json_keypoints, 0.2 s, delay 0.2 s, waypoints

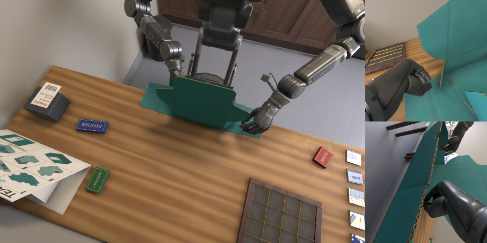R 446 -92 853, 68 -16 -72, 27 96 4, 0, tips 7 42 121, 17 52 123, 7 45 63, -10 43 56, -22 42 51. L 477 206 870, 10 -46 -88, -99 6 -14, 6, tips 15 -36 124, 21 -58 126, 4 -57 125, -12 -58 122, -28 -60 109. Base. Camera 852 40 1590, -40 -10 -91, -28 96 1
{"right": {"points": [365.1, -73.2, 939.4, 443.6, -101.7, 852.7, 448.9, -82.5, 853.5], "thumb": [7.5, 41.8, 121.4], "index": [16.8, 51.9, 123.3], "middle": [6.6, 44.8, 62.5], "ring": [-10.0, 43.0, 55.9], "little": [-21.7, 41.6, 51.1]}, "left": {"points": [464.9, 261.2, 975.4, 464.1, 206.3, 867.9, 489.8, 204.8, 871.6], "thumb": [15.1, -36.4, 124.0], "index": [21.0, -57.6, 125.7], "middle": [4.1, -57.2, 125.1], "ring": [-12.4, -58.4, 122.0], "little": [-27.9, -59.6, 109.3]}, "base": [0.0, 0.0, 0.000]}

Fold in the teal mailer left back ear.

{"right": {"points": [363.6, -75.1, 925.4, 440.0, -105.2, 837.3, 445.3, -85.9, 837.6], "thumb": [19.4, 70.3, 107.2], "index": [22.9, 23.8, 106.1], "middle": [6.6, 44.8, 62.7], "ring": [-10.1, 43.3, 55.6], "little": [-21.1, 40.7, 51.7]}, "left": {"points": [465.1, 258.5, 975.6, 463.6, 203.9, 868.0, 489.0, 202.3, 871.5], "index": [20.3, -57.3, 125.5], "middle": [4.1, -56.9, 125.5], "ring": [-12.4, -58.3, 122.1], "little": [-27.8, -59.5, 109.3]}, "base": [-0.1, 0.1, 0.001]}
